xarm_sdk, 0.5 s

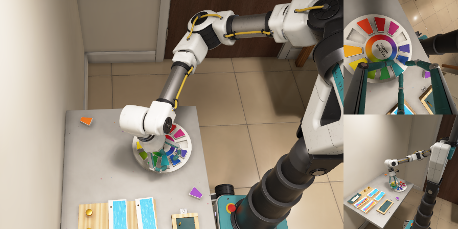R 393 -93 47, -39 -2 -92, -49 85 18, 39, tips 0 -28 199, 19 11 198, -24 15 199. Base. Camera 510 485 1251, -9 -53 -84, -100 3 9
arm.set_servo_cartesian([393.4, -93.5, 47.5, 168.7, -20.0, -146.2])
arm.set_gripper_position(190)
arm.move_thumb(0.0, -28.3, 199.0)
arm.move_index(18.9, 11.1, 198.0)
arm.move_middle(-23.6, 14.5, 199.4)
base.move(0.0, 0.0, 0.0)

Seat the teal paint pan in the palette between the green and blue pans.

arm.set_servo_cartesian([394.0, -93.4, 43.3, 168.3, -19.9, -145.4])
arm.set_gripper_position(118)
arm.move_thumb(0.0, -23.5, 198.3)
arm.move_index(18.6, 11.0, 197.9)
arm.move_middle(-18.9, 8.9, 197.9)
base.move(0.1, -0.1, 0.0)
